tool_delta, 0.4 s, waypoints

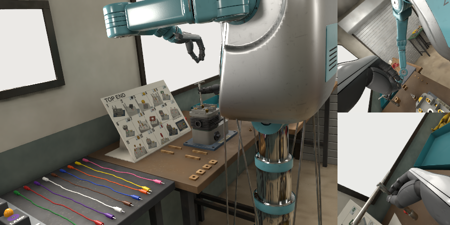R 139 311 1523, -100 0 -5, -5 24 97, 4, tips 15 38 124, 20 56 125, 4 57 124. L 113 115 1219, 28 94 21, -75 35 -56, 4, tips 15 -37 124, 24 -56 125, 6 -56 125. Base. Camera 498, -3 26 96, 99 10 0

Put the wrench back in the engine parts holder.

R499504498500500501496t502515494i501491496m500495498 L498496502500500500500t500500500i500500500m500500500 B517418496
